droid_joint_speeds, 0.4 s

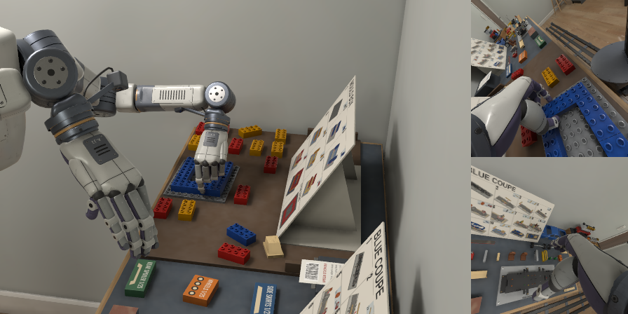R joints 106 26 -86 90 -109 85 -116, 621 -65 1224, 0 0 -100, 100 0 0, 96, tips 15 -12 123, 21 106 124, 4 106 125, -13 107 122, -28 104 102. L joints -38 43 51 98 93 -95 -87, 248 534 900, 2 0 -100, -46 89 -1, 20, tips 15 -22 124, 16 -69 125, 6 -45 63, -10 -43 56, -22 -41 51. Torso joints 763. Base. Camera 1239 -588 1742, -56 70 -45, 77 63 2

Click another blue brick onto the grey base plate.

[0.00, 0.00, 0.00, 0.01, 0.00, 0.00, 0.01, 0.00, 0.000, 0.000, 0.000, 0.000, 0.000, 0.000, 0.000, 0.000, 0.000, 0.000, 0.000, 0.000, 0.000, 0.000, 0.000, 0.08, 0.07, -0.11, 0.14, -0.01, 0.04, 0.25, 0.70, -0.001, 0.006, 0.000, -0.003, -0.013, 0.000, 0.000, 0.003, 0.024, 0.000, 0.006, 0.012, 0.001, 0.007, 0.017, 0.001, 0.000, 0.000, 0.000]
